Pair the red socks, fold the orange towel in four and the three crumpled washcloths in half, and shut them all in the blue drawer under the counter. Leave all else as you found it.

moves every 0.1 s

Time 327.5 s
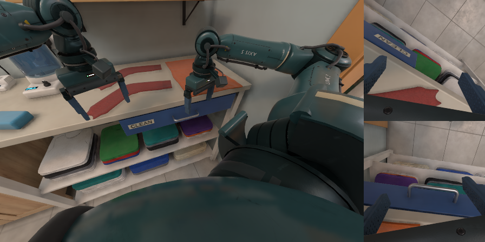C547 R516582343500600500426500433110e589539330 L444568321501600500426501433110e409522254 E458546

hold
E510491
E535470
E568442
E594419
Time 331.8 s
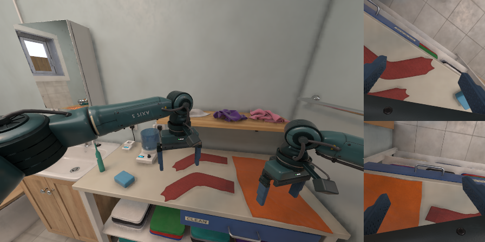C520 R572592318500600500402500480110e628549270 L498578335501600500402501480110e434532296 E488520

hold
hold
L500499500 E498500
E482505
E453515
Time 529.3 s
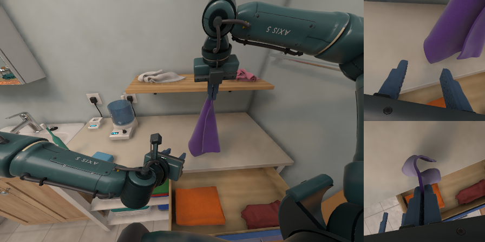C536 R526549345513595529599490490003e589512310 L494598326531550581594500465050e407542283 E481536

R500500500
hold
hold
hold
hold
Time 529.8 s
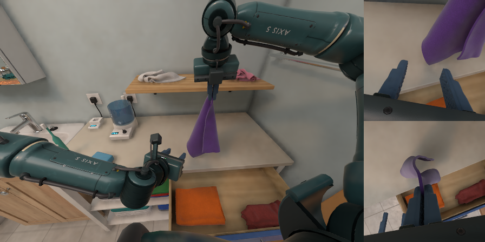C536 R526549345513595529599490490003e589512310 L494598326531550581593500465050e407542283 E481536

hold
hold
hold
hold
hold
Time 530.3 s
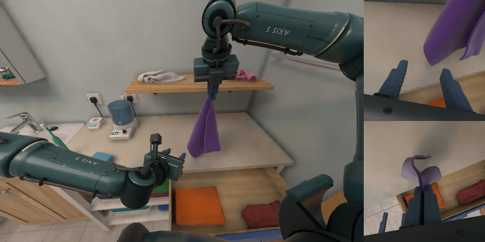C536 R526549345513595529599490490003e589512310 L494598326531550581593500465050e407542283 E481536

hold
hold
hold
hold
hold
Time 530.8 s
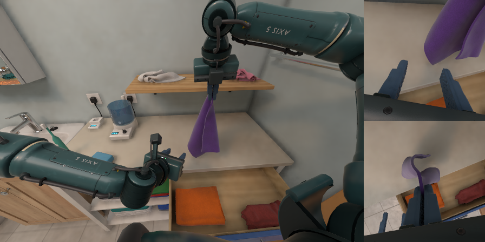C536 R526549345513595529599490490003e589512310 L494598326531550581593500465050e407542283 E481536

hold
hold
hold
hold
hold
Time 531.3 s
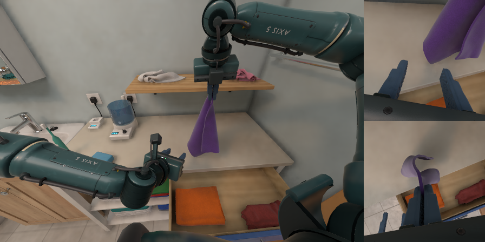C536 R526549345513595529599490490003e589512310 L494598326531550581593500465050e407542283 E481536

hold
hold
hold
hold
hold
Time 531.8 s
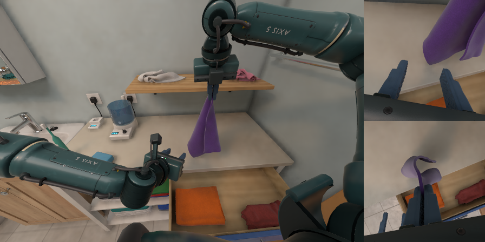C536 R526549345513595529599490490003e589512310 L494598326531550581593500465050e407542283 E481536

hold
hold
hold
hold
hold
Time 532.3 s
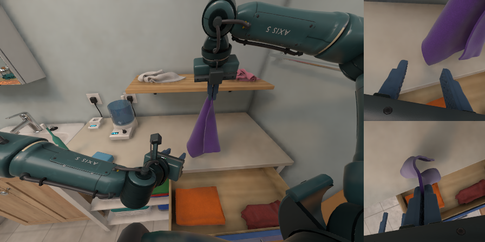C536 R526549345513595529599490490003e589512310 L494598326531550581593500465050e407542283 E481536

hold
hold
hold
hold
hold
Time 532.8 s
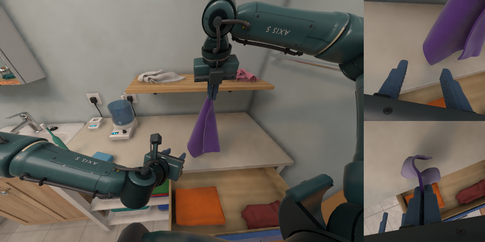C536 R526549345513595529599490490003e589512310 L494598326531550581593500465050e407542283 E481536

hold
hold
hold
hold
hold
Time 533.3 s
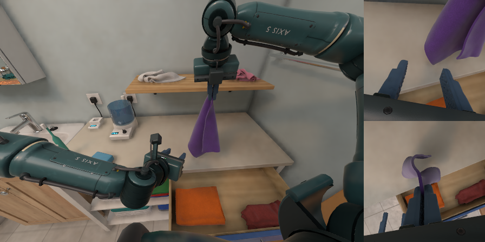C536 R526549345513595529599490490003e589512310 L494598326531550581593500465050e407542283 E481536

L502501501501503500492
L503502501501506500500
L506504501501510500500
L508504502501513499500
L510504503501514499500
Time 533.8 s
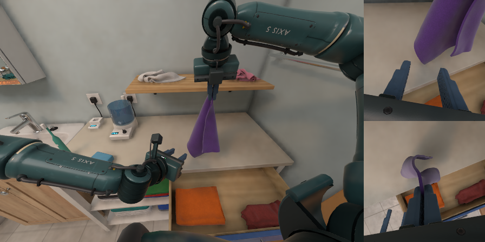C536 R526549345513595529599490490003e589512310 L497599327544548576587500450042e404542281 E481536

L511504503501513499500
L512504504502513499500
L513504504502514499500
L513503504501514500500
L514503504501514500500
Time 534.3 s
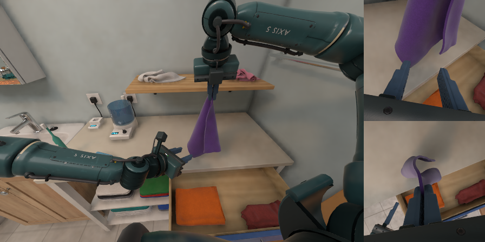C536 R526549345513595529599490490003e589512310 L504601330561546564572501431042e403543281 E481536

L515504505501514499500
L516505506501513498500
L517504507501513498500
L519504507501513499500
L518503507501512499500
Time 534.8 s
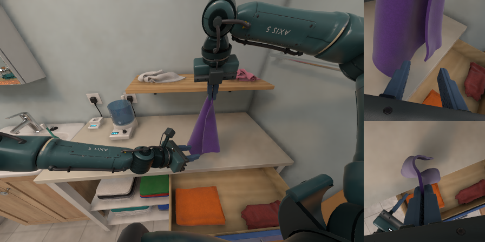C536 R526549345513595529599490490003e589512310 L513603333576543548554500416042e406547283 E481536

L516502507501510499500
L512502505500508499500
L509502504500506500500
hold
hold
